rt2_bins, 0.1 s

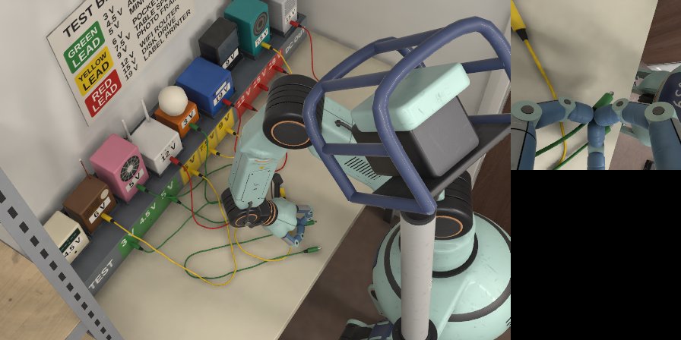R 265 59 44, -32 -48 -82, -95 14 28, 4, tips 0 -12 132, 6 4 131, -9 5 131. Base. Camera -158 716 1541, 34 -41 -84, -83 -55 -7

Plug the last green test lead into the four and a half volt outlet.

0 131 131 132 127 129 134 254 128 128 128 128 128 128 128 128 128 128 128 128
